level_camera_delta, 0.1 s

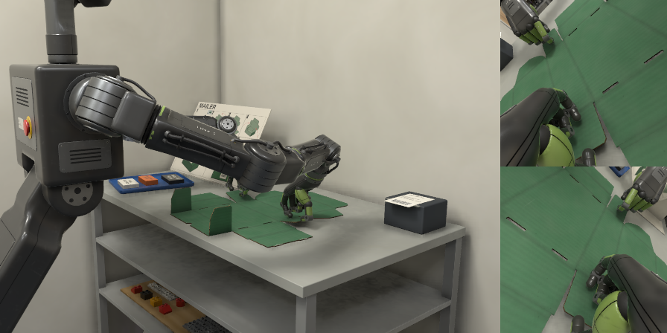R 126 432 1361, 5 100 -7, -54 9 84, 26, tips 17 18 107, 17 74 107, 6 43 74, -10 40 66, -22 40 59. L -42 429 1627, -5 100 8, -55 -9 83, 26, tips 17 -19 106, 16 -75 108, 6 -43 74, -10 -40 66, -21 -39 59. Base. Camera 442, 0 20 98, 100 0 0

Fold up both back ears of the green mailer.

R497491504499500500497t499502499i500500500m500500500l500500500 L502492496501500501497t499498498i500500500m500500500r500499499l499500500 B500500500
